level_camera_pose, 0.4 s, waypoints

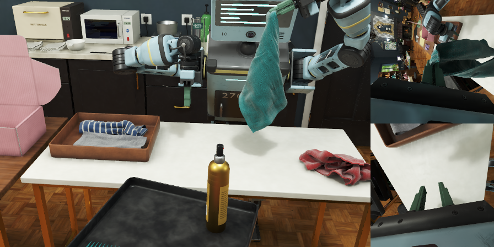R 12 504 1254, -2 98 -18, 11 18 98, 30. L 278 170 1177, -88 47 9, 46 88 -5, 3. Base. Camera 1477, 0 43 90, 100 -1 0
R503626563498598482511518598030 L570543544412547509546588495003 B500500500

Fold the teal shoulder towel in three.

L570543544412547509547588495004
